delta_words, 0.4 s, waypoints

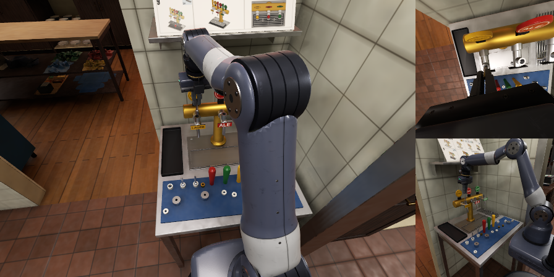R -41 426 579, -4 99 16, 97 0 25, 7. Base. Head -8 47. Camera 756, 0 74 68, 100 0 0

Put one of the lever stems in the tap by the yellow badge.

R away 4 tipaway 0 close 1 B500500500
